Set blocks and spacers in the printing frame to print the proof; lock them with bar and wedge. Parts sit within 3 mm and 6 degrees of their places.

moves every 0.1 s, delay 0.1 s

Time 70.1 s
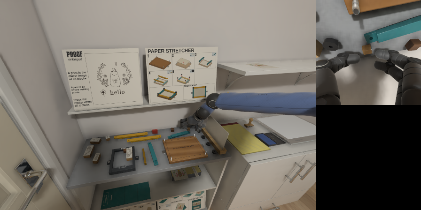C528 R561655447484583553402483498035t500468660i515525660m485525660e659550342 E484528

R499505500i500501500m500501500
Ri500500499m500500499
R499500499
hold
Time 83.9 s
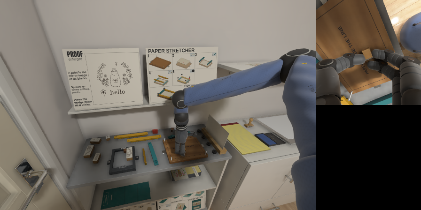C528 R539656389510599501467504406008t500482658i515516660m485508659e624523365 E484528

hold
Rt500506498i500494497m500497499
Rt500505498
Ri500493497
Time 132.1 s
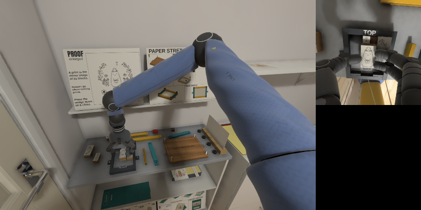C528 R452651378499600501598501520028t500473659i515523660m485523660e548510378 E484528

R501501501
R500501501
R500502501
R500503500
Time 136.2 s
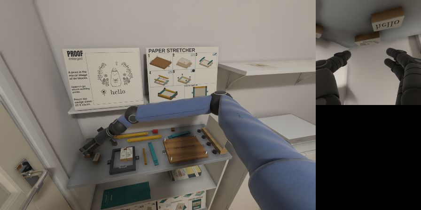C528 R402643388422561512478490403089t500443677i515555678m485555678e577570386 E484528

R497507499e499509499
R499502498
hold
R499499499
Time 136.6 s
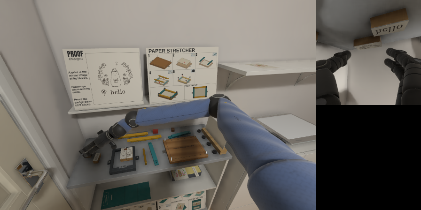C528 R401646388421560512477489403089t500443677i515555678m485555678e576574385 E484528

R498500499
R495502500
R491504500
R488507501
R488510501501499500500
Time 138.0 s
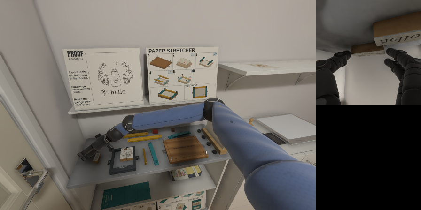C528 R396654389421560512478490403089t500443677i515555678m485555678e571579385 E484528

hold
Rt500509499i500493500
Rt500507499i500494500
Rt500509499i500493500
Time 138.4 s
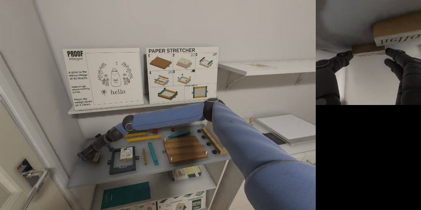C528 R396654389421560512478490403080t500451677i515552678m485555678e571579385 E484528

Rt500510499
hold
Rt500509499
hold
hold
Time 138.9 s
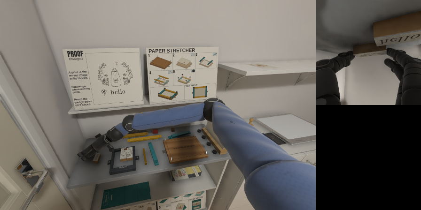C528 R396654389421560512478490403077t500455676i515554678m485555678e571579385 E484528

R499496499
R500492499
R501488499
R503485498500500499500
R509479494499502499500e508483501
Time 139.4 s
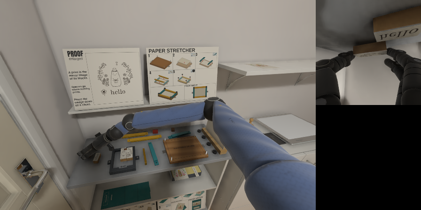C528 R396651389421560512478490403077t500455677i515554678m485555678e571578385 E484528

R514475489499504499500e510481500
R518478477499512497500
R519487465498520495500
R517493458498524495500e474484504
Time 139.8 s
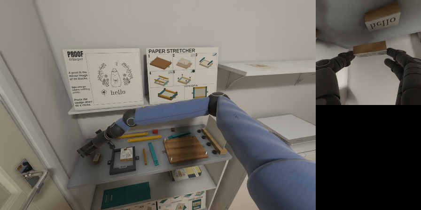C528 R402643384424562518469489405077t500455677i515554678m485555678e574571386 E484528

R515497459499525496500e460491504
R512500464500522498500
R510501471501518499500
R509501474501516499500
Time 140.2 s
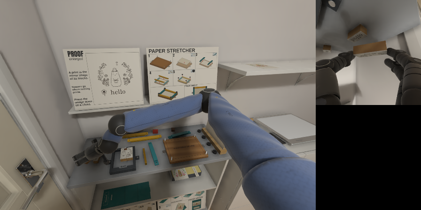C528 R410641369436565540439489421077t500455677i515554678m485555678e561567387 E484528

R508503475501516500500
R507507476502515500500
R504509482502512500500e438479492
R502510489502507500500e455472493
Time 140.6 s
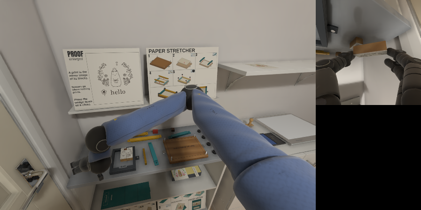C528 R415643359445564554424489436077t500455677i515554678m485555678e539562386 E484528

R501509495501504499500e473476494
Re488489497
hold
hold
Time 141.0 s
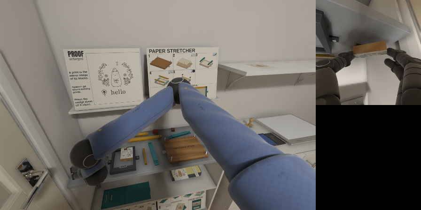C528 R416646357449563558420489441077t500455677i515554678m485555678e526553384 E484528

R499501498e501500500
R500503498e500496500
R500504499501500501500e501491499
R500504499e501491499
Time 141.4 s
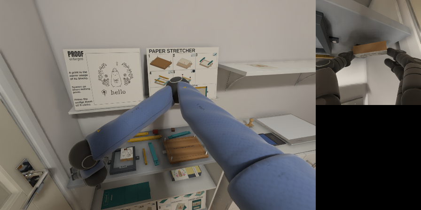C528 R416648357449563558420490441077t500455677i515554678m485555678e525552383 E484528

R500503498e501492499
R500504498e502492499
R500504498e501492499
R500504498500500500500e500492499
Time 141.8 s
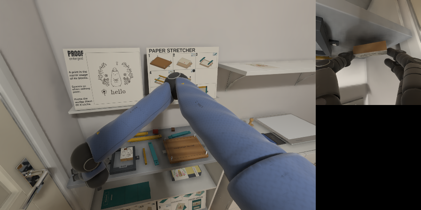C528 R416649357448562559420489441077t500455677i515554678m485555678e523547382 E484528

R500504498e502494499
R500505499500499501500e505500502
R500504499e507505503
R500503499e506509504
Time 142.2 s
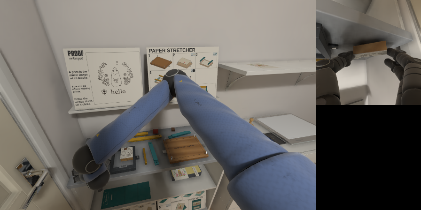C528 R416652357448562559420489441077t500455677i515554678m485555678e522544382 E484528

R500505498e504509503
R499504499
R500503498
R500498498
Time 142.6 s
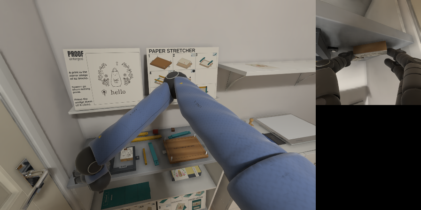C528 R416654357447562559420488441077t500455676i515554678m485555678e522547382 E484528

hold
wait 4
Rt500499500i500492500
Ri500496500
R500499499501500500500i500501500
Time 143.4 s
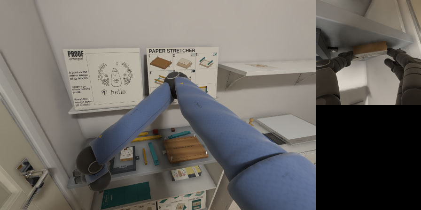C528 R416654357447562558421488440077t500455676i515554678m485555678e523547382 E484528

Rt500501500i500503500m500502500
Rt500499500i500504500m500504500
R499499498t500497500i500505500m500505500
Rt500485500i500510500m500510500
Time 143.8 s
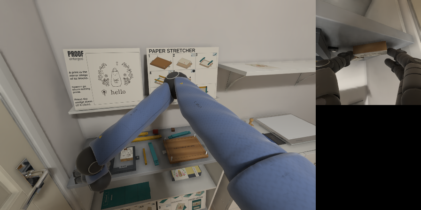C528 R416654357447561559421489440081t500453677i515556678m485557678e522547382 E484528

Rt500485500i500506500m500506500
Ri500502500m500501500
Rt500495500m500498500
hold
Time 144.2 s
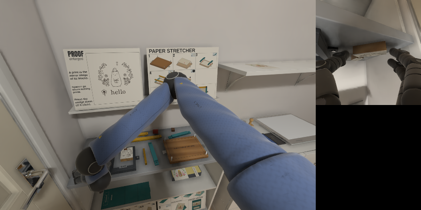C528 R416654357447561559421489440103t500439677i515564678m485564678e522547382 E484528

hold
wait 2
R500488498t500507500i500494500m500493500
R500477498500499498500t500512500i500489500m500488500
R499476499502493490500i500489500m500488500
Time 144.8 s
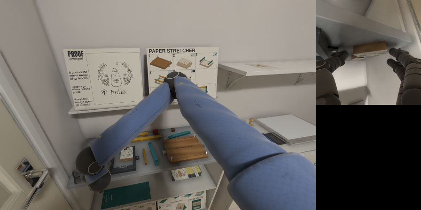C528 R416652357447561559421488440101t500438677i515562678m485561678e522545382 E484528

R498480499503487482500i500489500m500488497
R497484499503482477500t500503500i500488493m500488491e510471497
R497486499503480475500t500504500i500488489m500487486e508471496
R498492500503478476500t500510491i500487483m500488486e508479497
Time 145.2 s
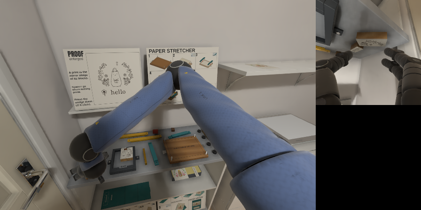C528 R416644357452570553432508427074t500449677i515547677m485544675e525533381 E484528

R498497499502477477500t500512486i500491488m500496493
R498500500500476477500t500512484i500497493m500497496
R498501500499475478500t500508492i500502500m500501499
R498501500499475480500t500501503i500499499m500498497
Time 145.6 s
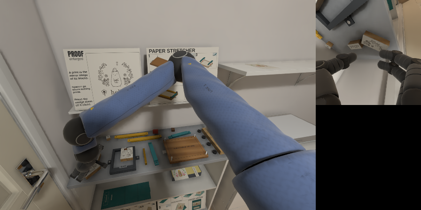C528 R416643357463584541467529410049t500462664i515533661m485534662e526525379 E484528

R498500500499474481500t500496503m500499499e495491496
R497500500497473481500t500499496
R497501500496472482500t500500496i500500499m500499500
R498501500495472484500t500503497i500498500m500497500
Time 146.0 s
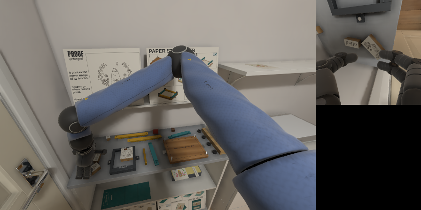C528 R415644357476593527513531406048t500463663i515533660m485533660e524521378 E484528

R498501500495472485500t500501499i500499500m500499500e489493495
R498501500494472486500t500503498i500498499m500498499
R498501499493472488500t500501498i500501500m500502500
R498500500494476490500t500501499
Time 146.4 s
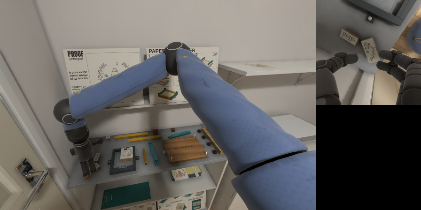C528 R415645357489599512556516419044t500465659i515532660m485531660e519518375 E484528

R498500501495481493500i500501501
R498500500496487495500
R499500499497492497500
hold
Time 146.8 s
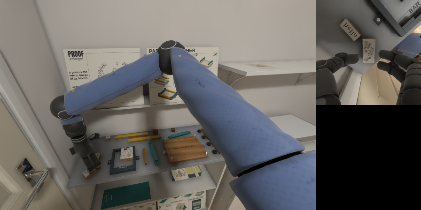C528 R415646357499600502579502438044t500466658i515532660m485532660e514517373 E484528

hold
R500499499500500500500
hold
R499500499
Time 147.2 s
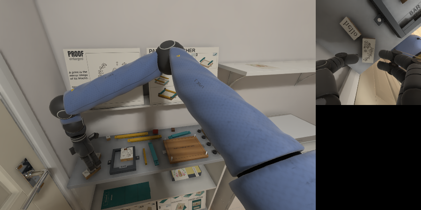C528 R415646357500600500581500441044t500466658i515532660m485533660e514517373 E484528

R499504499
R500509499
R500514500500499500500
R500515500e495509501
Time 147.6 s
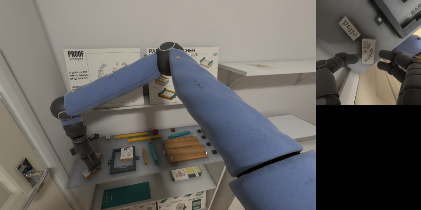C528 R415648357500600500581500441044t500466658i515532660m485533660e514518373 E484528

R500514499
R499510498
R499507498
R500504499
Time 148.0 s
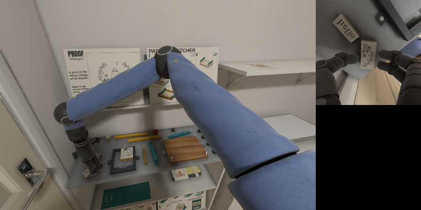C528 R415654357500600500581500442044t500466658i515532660m485533660e512521374 E484528

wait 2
R499499499
hold
Rt500505500i500496500m500496500
Rt500506500i500495500m500495500
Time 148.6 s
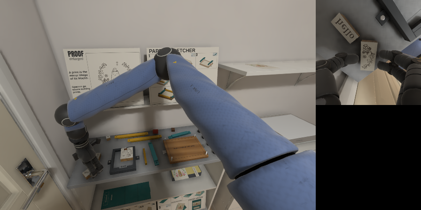C528 R415656357500600500581500442044t500466658i515532660m485533660e512522374 E484528

Ri500495500
Rt500503500i500495500m500495500
Rt500502500i500495500m500495500
Rt500502500i500495500
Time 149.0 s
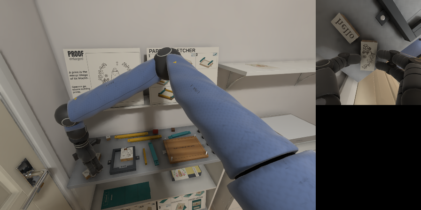C528 R415656357500600500581500442033t500472658i515527660m485527660e512522374 E484528

Rt500503500i500495500m500495500
R499500499t500499500i500499500m500499500
Rt500501498i500498498m500498499
Rt500504497i500497497m500497498
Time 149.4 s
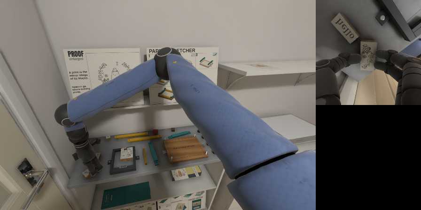C528 R415656357500600500581500442030t500472659i515524661m485524660e512522374 E484528

hold
Rt500506498i500496499m500496499
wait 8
R499496498
R499492498
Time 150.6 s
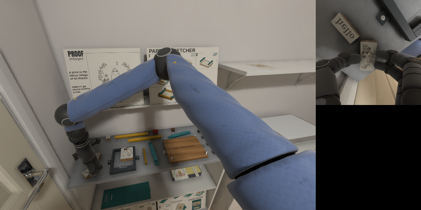C528 R415656357500600500581500442030t500472659i515524660m485524660e512523374 E484528

R500488499
R501485500500502500500
R502482502500509500500
R505481504500516499500
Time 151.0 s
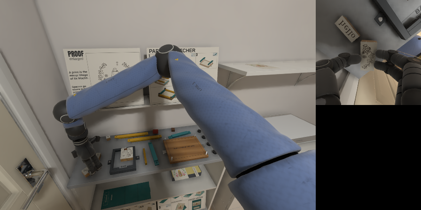C528 R416650357500600500580500439030t500472659i515524660m485524660e513520374 E484528

R510483507500524499500
R512486509500530500500e516500505
R513490509500532500500e516504506
R513492509500533500500e516508507
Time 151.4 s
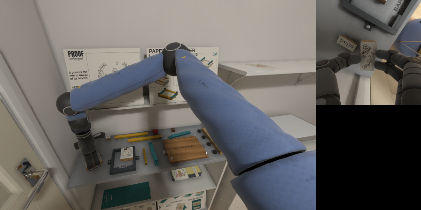C528 R420644361500600500551500414030t500472659i515524660m485524660e519519375 E484528

R513494509500533500500e515507506
R513496510500533500500e512494501
R513497510500533500500e511492500
R513496510500533499500e513500503
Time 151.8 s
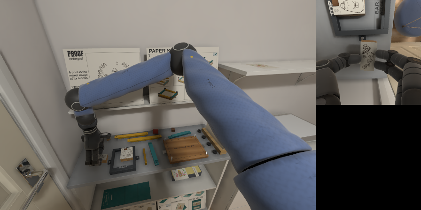C528 R426642365500600500504500400030t500472659i515524660m485524660e526519377 E484528

R513497510500533499500e515509506
R513498510500533500500e513501503
R513498510500533500500e511492500
R513497510500533500500e512496501
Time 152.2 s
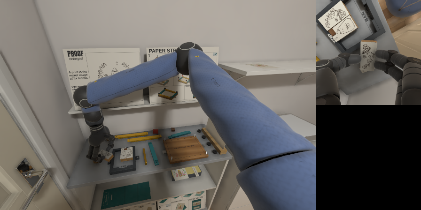C528 R431642370500600500456500410030t500472659i515524660m485524660e532519378 E484528

R513499509500533500500
R513500509500533500500e515509505
R513501510500532500500e510496500
R512501509500531500500e509496500
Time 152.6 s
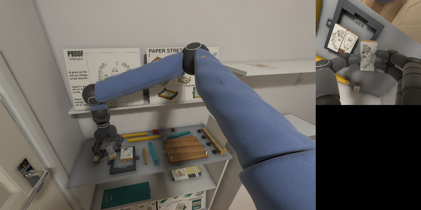C528 R437642375500600500418500443030t500472659i515524660m485524660e538519379 E484528

R510502507501527499500e509504503
R509504506500522500500e509510504
R506507504500514500500
R503509502500507500500
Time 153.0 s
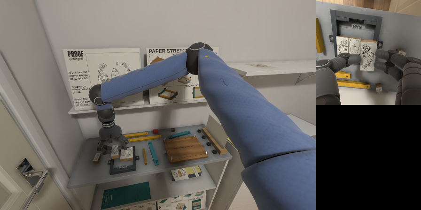C528 R442644378501600499403500477030t500472659i515524660m485524660e542518380 E484528

Rt500505498m500495497
R499501499
R499499498501500500500
hold
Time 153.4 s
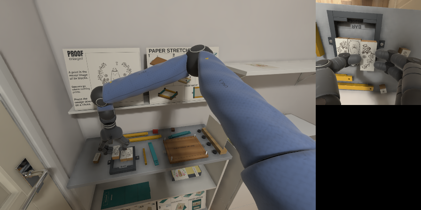C528 R442646379501600500402501480030t500472659i515524660m485524660e543521381 E484528

hold
hold
R500500499500500499500
R500501499499499498500
R499503499
